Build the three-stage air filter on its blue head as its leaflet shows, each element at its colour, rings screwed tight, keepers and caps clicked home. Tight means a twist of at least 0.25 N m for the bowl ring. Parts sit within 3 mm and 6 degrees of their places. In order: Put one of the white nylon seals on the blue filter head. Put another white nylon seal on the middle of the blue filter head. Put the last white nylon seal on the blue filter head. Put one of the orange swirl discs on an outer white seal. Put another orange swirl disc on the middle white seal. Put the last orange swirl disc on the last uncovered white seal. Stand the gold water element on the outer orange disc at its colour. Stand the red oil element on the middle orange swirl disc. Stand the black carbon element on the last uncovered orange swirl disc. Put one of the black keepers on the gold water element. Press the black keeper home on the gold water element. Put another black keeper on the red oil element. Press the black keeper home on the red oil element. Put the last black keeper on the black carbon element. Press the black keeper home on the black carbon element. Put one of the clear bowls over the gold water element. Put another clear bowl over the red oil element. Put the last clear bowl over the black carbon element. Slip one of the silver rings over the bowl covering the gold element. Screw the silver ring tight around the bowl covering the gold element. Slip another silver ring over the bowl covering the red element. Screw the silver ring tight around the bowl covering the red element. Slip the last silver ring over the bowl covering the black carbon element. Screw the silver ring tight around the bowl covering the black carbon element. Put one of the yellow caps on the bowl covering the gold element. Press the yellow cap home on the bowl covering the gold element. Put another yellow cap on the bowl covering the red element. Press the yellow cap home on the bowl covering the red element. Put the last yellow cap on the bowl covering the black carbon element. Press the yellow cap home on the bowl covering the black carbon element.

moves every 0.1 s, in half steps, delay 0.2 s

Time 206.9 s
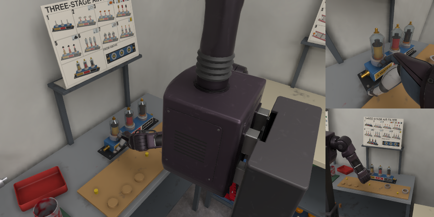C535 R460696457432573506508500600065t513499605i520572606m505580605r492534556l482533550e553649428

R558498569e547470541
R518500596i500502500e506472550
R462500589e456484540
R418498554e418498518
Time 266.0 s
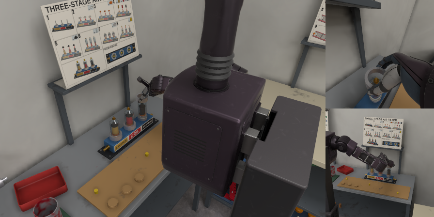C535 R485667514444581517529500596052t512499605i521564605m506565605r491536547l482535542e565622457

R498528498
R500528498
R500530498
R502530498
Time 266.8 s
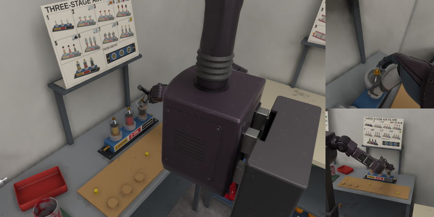C535 R485679514444581517529500596052t512499605i521564605m506565605r491536547l482535542e562627454

R500544498
R500538498
R500522498
hold
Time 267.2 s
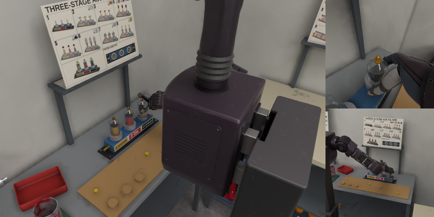C535 R485688514444581517529500596052t512499605i521564605m506565605r491536547l482535542e559630452

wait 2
R502500498
R502504498
R500506498
R500508498
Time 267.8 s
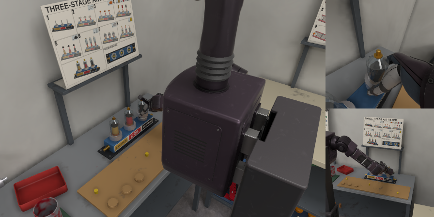C535 R485690514444581517529500596052t512499605i521564605m506565605r491536547l482535542e557632451

R500508498
R500508498i498490498m499490498r500501500
R500508498
R500508498
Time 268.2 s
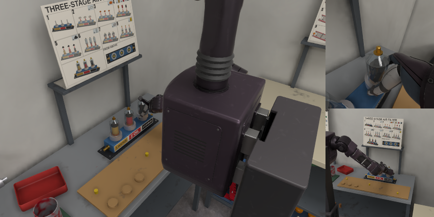C535 R485692514444581517529500596052t512499605i521564605m506565605r491536547l482535542e556633450

R500506498
hold
hold
R499502496500516500500t500524500i499488498m500489497
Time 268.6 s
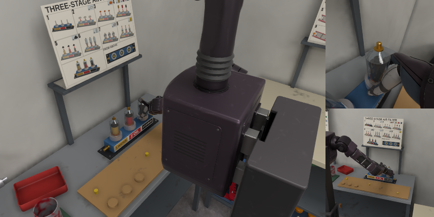C535 R485694514444581517529500596053t512499605i520564605m505564605r491536547l482535542e555633450

R501500494500532500500t501535497i499484496m500485495
R501500494500538500500t502536497i498483496m500484495
R501502494500536500500t501528499i498486497m500487496
R501500494500524502500t500509501i499495499m500495499
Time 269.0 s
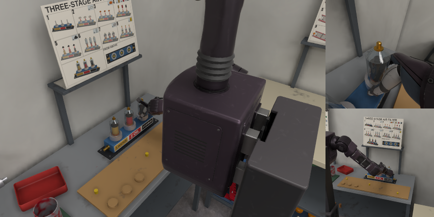C535 R485694514446581523539499592052t512499605i520564605m505564605r491536547l482535542e553635448

Rt500498500i500501500m500501500
R500500498500502500500t500496500i500503500m499503500
Rt500495500i500505500m499505500
Rt500493499i499518500m500517500r500499503l500499503
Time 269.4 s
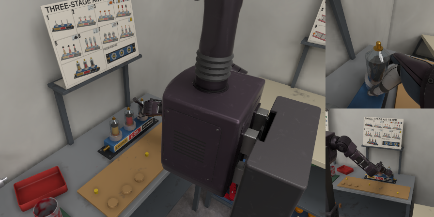C535 R486694514450581532554500584054t512498605i520565605m505565605r491536547l482535542e549638445

Rt501494498i500515500m500514500
Rt501497499i500510499r500498506l501498505
Rt501502501i500501500m500502500r500499503l500499502
R497502494503492506500t500506501l501498503
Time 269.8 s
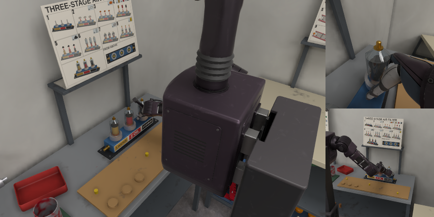C535 R485694514451581532554500584075t512491604i520580606m505579606r491535549l481534544e549638445

R495506493506486511500t500508501r500500502
R494508491507482515500l501499502
R494506489507482515500e522498498
R497502480506488509500r500500502
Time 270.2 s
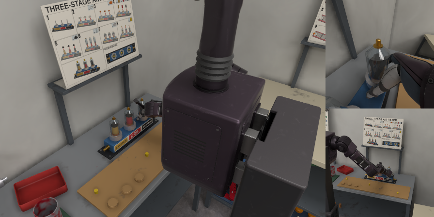C535 R485695513446578531550500587073t513496605i520581606m505581606r491534552l482532548e550638445

R501500471l500501501
R513500469500498502500
R523500470i500498500
R525498465i499495500m500497499
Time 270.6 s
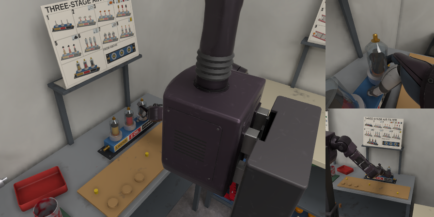C535 R484696510439573529542500591071t513498604i520582605m505582606r491534555l482532549e555639444

R518498462
R507498458i499492501m500499500
R495498456i500492501
R481500459i501491502e500508490
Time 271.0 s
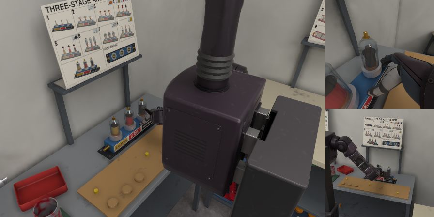C535 R489696504438573528542500591072t513498604i519585604m505580605r491534555l482533550e562639442

R470500467i502490502
R458500477i502489502
R451502484i504488502
R461504482
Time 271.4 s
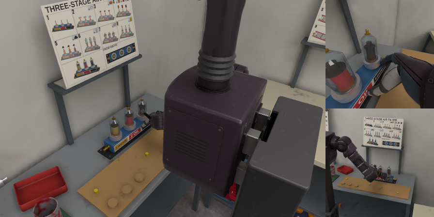C535 R488695497438573529543500590072t513498604i516585604m505580605r491534555l482533550e563641439

R491502473i502501500
R545498488i500506500
R583498521e566474517
R570498567e540466534
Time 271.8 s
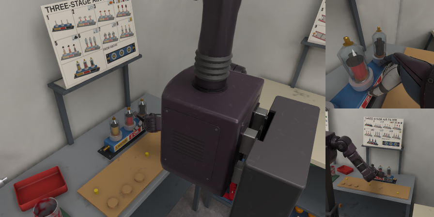C535 R481696493438573528542500591066t513498604i520574606m505580605r491534555l482533550e559643437

R526498597i500502499e491472540
R467500591e439488533
R429500561e412500521
R440498516
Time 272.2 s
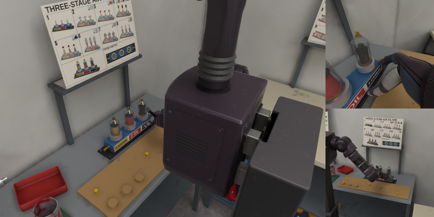C535 R494696504438573528542501591069t513498604i520580606m505580605r491534555l482533550e566638442

R477496482
R511498470
R525498469
R525498465i499496501
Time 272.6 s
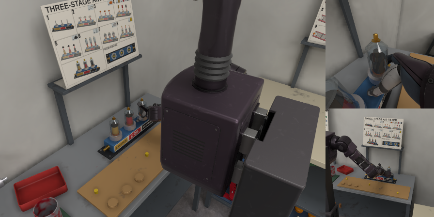C535 R484696511438573528542500591070t513498604i520581605m505581605r491534555l482533550e555639444

R518498461i499494502
R507500456i499493502
R497500456i499491502
R481500459i500490502
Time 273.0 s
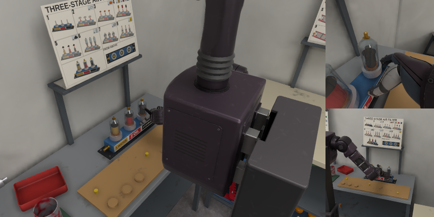C535 R489696505438573528542500591072t513498604i520586604m505581605r491534555l482533550e562639442

R470500465i500489502e486510490
R457500473500498500500i502488502e473508494
R450502480i502486502e467508497
R458504479i504486502
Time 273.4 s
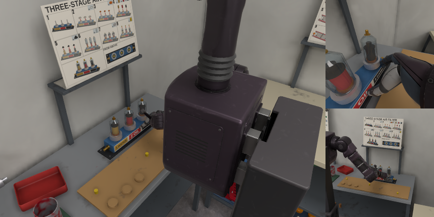C535 R488695497439573529543500590073t513498604i516586604m505581605r491534555l482533550e563641439

R488506476i503496501
R543500491i502505500
R583498521i501507499
R572498565i500506499
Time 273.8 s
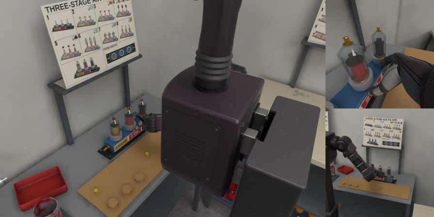C535 R481696493438573529542500591066t513498604i519573606m505580605r491534555l482533550e559643437

R528498595e493472540
R466498589e439486537
R427498563i500501500e413498523
R438498517e438506506
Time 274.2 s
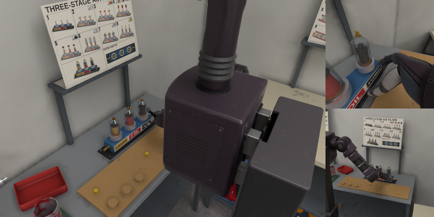C535 R494696504438573528542500591069t513498604i520580606m505580605r491534555l482533550e566638442

R477498482
R513498467
R527498469
R525498465i499495501
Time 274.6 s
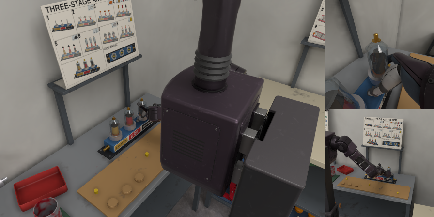C535 R484696510438573528542500591071t513498604i520582605m505582605r491534555l482533550e555639444

R518498461i499494501
R507500456i499493501
R495500456i500492501
R481500459i500492501
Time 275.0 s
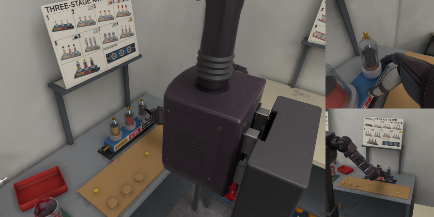C535 R489696505438573528542500591072t513498604i520585605m505581605r491534555l482533550e562639442

R468500465i501491501e487508492
R457500475i502489502
R450502482i502487502
R458504479i504488502
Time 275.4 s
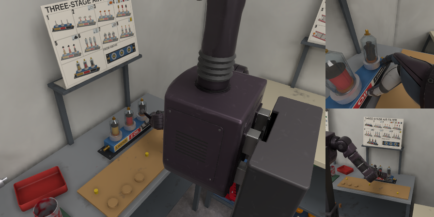C535 R488695497439573530543500590072t513498604i516586604m505581605r491534555l482533550e563641439

R487504474i503496501
R543498489i502504500
R583498521i501507500
R570498565i500507499e540466532
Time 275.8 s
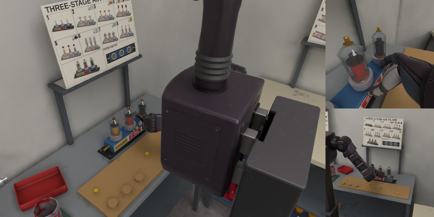C535 R481696493438573529542500591066t513498604i519573606m505580605r491534555l482533550e559643437

R528500597e491470542
R467498591e439488535
R429500561e412502521
R438498517
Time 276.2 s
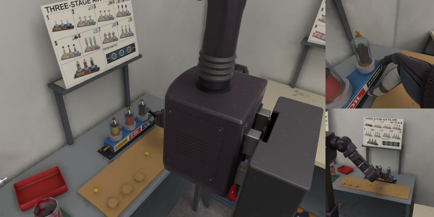C535 R494696504438573528542500591069t513498604i520580605m505580605r491534555l482533550e566638442

R475496484
R498496478
hold
Ri499497501
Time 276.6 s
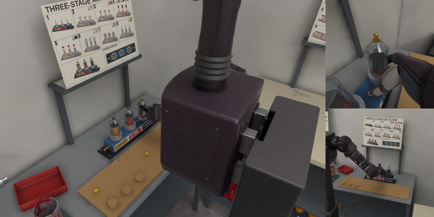C535 R484696510438573528542500591071t513498604i520582605m505582605r491534555l482533550e555638444

R497498492i499496501m500496500
Ri499495501
R504498489i500494501m501495500
R517498479i500493501
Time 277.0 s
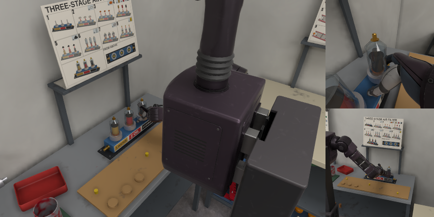C535 R484696510438573528542500591073t513498604i520584605m505583605r491534555l482533550e555639444

R523498470m500494500
R522498462i499492502m500495500
R513498455i499491502
R500500453i500490502m500501500
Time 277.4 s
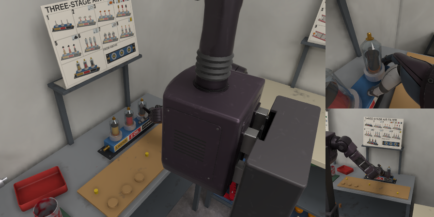C535 R487696507438573528542500591072t513498604i520584604m506580605r491534555l482533550e559639443

R487500458i500490501m500503500
R473500462i501490501e492508491
R460500468i502489501
R450502480i502489501
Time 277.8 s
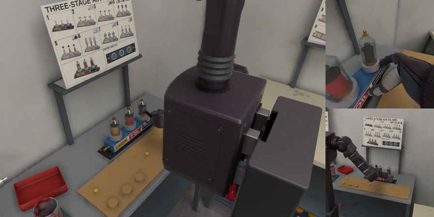C535 R489695500439573529543500590070t513498604i518583605m506579605r491534555l482533550e564640440

R453504484i504492501
R477502473i502500500
R518498477i501506500
R569498503i500507499
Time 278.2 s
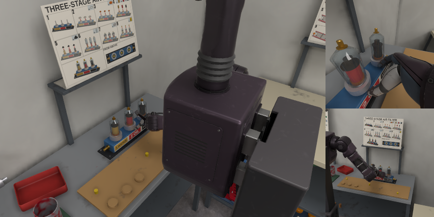C535 R482696495438573529542500591065t513498604i519573606m505580605r491534555l482533550e558642438

R581498545i500506499e559468525
R553498586e519466539
R498500596i500502500e464480539
R442500577e419496526
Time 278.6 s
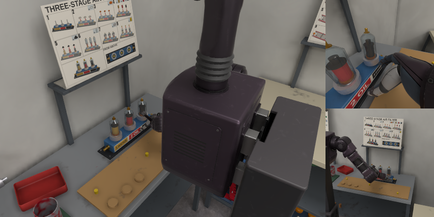C535 R491695496438573528542500591069t513498604i520579605m505580605r491534555l482533550e567640439

R429498538e419504512
R457498495e461506498
R495498472
R521498470
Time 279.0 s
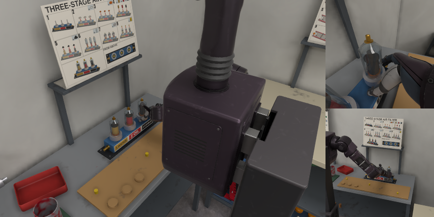C535 R485696512438573528542500591070t513498604i520581605m505580605r491534555l482533550e555638445

R527498467i499497501
R522498462i499495501m500496500
R511498458i499493501m500499500
R501500457i500492501
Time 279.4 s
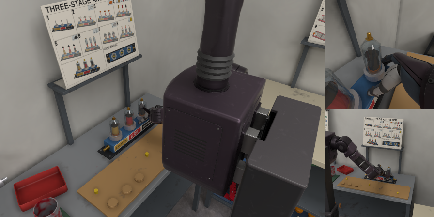C535 R487696507438573528542500591072t513498604i520585604m506581605r491534555l482533550e559639443

R489500457i500491502
R475500462i501491502
R462500470i502489502e481510493
R452500480i502487502e469508499
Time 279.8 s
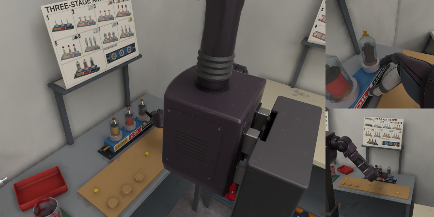C535 R489696501438573529542500591072t513498604i519585604m506580605r491534555l482533550e563640440

R452502480i503486502e471508497
R463504476i504490502
R513504482i502502500
R568498505i501506499
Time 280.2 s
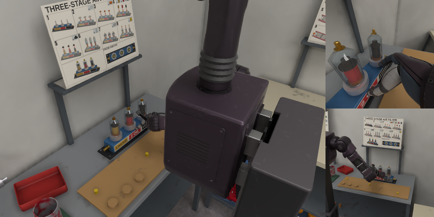C535 R483695494438573529543500590067t513498604i518575606m505580605r491534555l482533550e559642438

R582496543i500507499
R552498582e518468537
R496500594i500502500e464480541
R441498581e418494530
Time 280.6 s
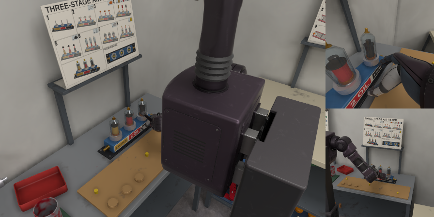C535 R491696496438573528542500591068t513498604i520578605m505580605r491534555l482533550e567640439

R430498540
R457498497
R495498472
R521496470
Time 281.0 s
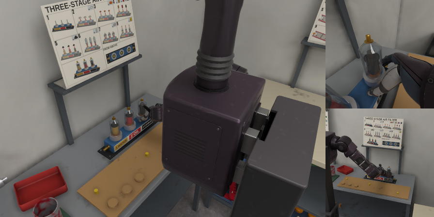C535 R485696512438573528542500591069t513498604i520580605m506580605r491534555l482533550e555638445

R527498467
R522498462i499495501m500497500
R513500457i499494501
R501500455i499492501
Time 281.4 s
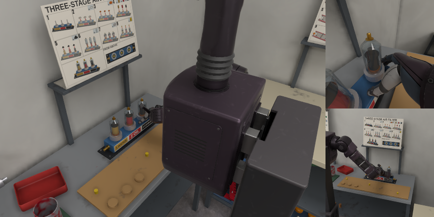C535 R487696507438573528542500591072t513498604i520585604m506581605r491534555l482533550e559639443

R489500457e506506489
R475500462i501491501e492508491
R462500468i502490502e481510493
R452500478i502489502
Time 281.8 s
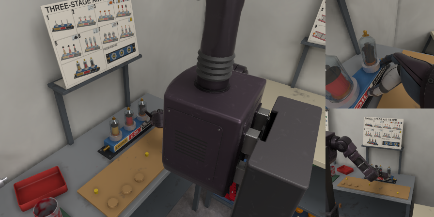C535 R489695500438573529543500591072t513498604i518585604m506580605r491534555l482533550e563640440

R452502482i504488503
R470504477i504493501
R515502479i502502500
R567498503i500506499
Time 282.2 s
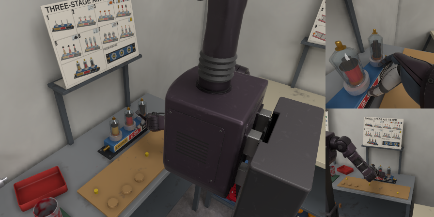C535 R482695494438573529543500590067t513498604i519575606m505580605r491534555l482533550e559642439

R580498543
R553498584e518466537
R496500596i500502500e464478541
R442498579e419494528
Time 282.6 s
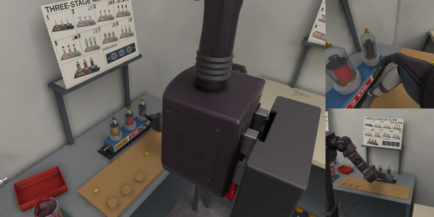C535 R491696496438573528542500591069t513498604i520579606m506580605r491534555l482533550e567640439

R430498540e421504511
R457498497
R495498472
R521496470
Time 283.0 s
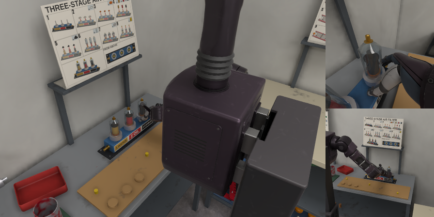C535 R485696512438573528542500591070t513498604i520581605m506580605r491534555l482533550e555638445

R527498467
R522498462i499495501
R511498458i499494501
R501500455i499492501
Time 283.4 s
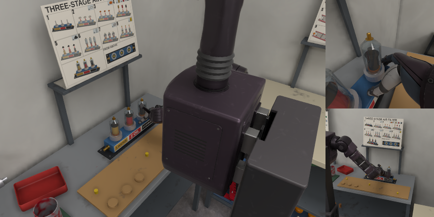C535 R487696507438573528542500591072t513498604i520585605m506581605r491534555l482533550e559638443

R489500457i500491501
R475500462i501491501e492508491
R462500470i502490501
R452500480i502488502
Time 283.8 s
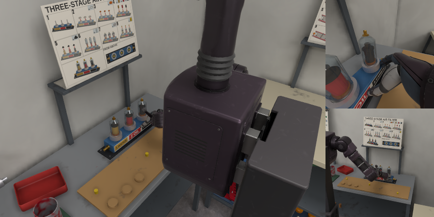C535 R489696500438573529542500591072t513498604i518585604m506580605r491534555l482533550e563640440

R452502480
R471504474i503495501
R493500471i502502500
R503498481i501506500
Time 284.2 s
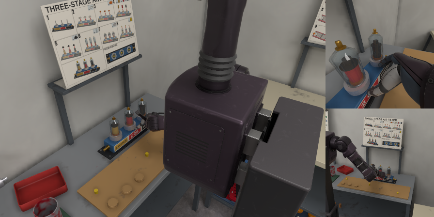C535 R482695494438573529542500591067t513498604i519575606m506580605r491534555l482533550e559642439

R503498491
hold
Ri500502499
hold
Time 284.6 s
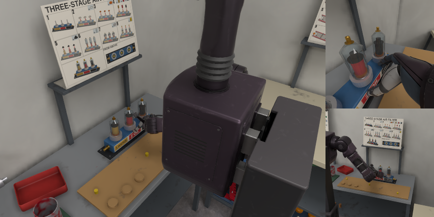C535 R481695491438573528542500591069t513498604i520579606m506580605r491534555l482533550e559643437

hold
R543500513
R581500535e564470522
R572498569e542464535
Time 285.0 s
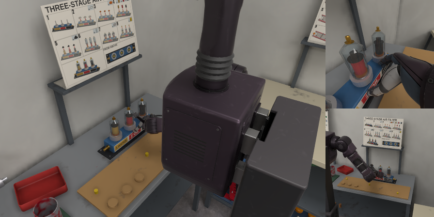C535 R481696491438573528542500591069t513498604i520581605m506580605r491534555l482533550e559643437

R528498595e492474538
R466498589e438492531
R429498561e412502519
R440498516e438506504
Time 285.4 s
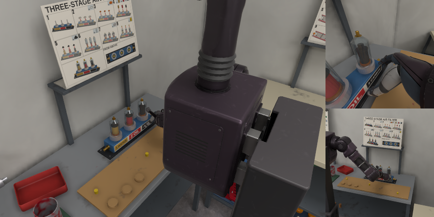C535 R494696504438573528542500591070t513498604i520581605m506580605r491534555l482533550e566637443

R477498482e485506494
R511498470e521504492
R525498469i499498501e534500494
R525496465
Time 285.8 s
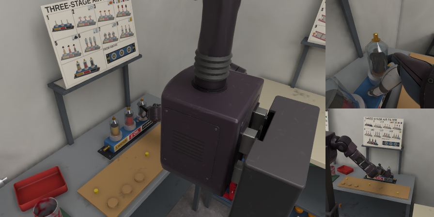C535 R484696510438573528542500591071t513498604i521582605m506582605r491534555l482533550e555638445

R517498459i499494502
R507498456i499492502
R497500456i500490502
R481500459i500489502
